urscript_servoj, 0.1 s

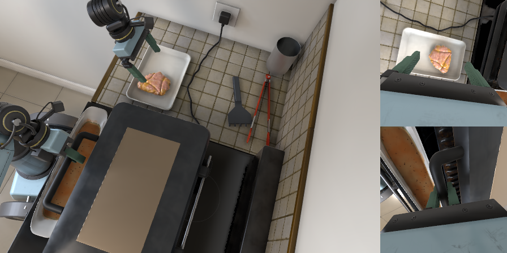R joints 35 37 -63 128 17 -102 -8, 394 -164 97, 51 -13 -85, 82 -23 53, 18. L joints 97 32 -125 96 58 -41 70, 559 146 118, 51 -14 -85, -27 -96 0, 110. Torso joints 450. Camera 646 -389 883, 6 40 -92, 100 4 8
servoj([0.6101, 0.6433, -1.0995, 2.2280, 0.2936, -1.7876, -0.1405]) # right
rq_move(212) # right
servoj([1.6892, 0.5525, -2.1755, 1.6792, 1.0066, -0.7164, 1.2217]) # left
rq_move(0) # left
set_torso([0.450])

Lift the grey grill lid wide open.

servoj([0.6162, 0.6399, -1.0959, 2.2511, 0.2893, -1.8114, -0.1372]) # right
rq_move(252) # right
servoj([1.6891, 0.5558, -2.1756, 1.6844, 1.0007, -0.7173, 1.2263]) # left
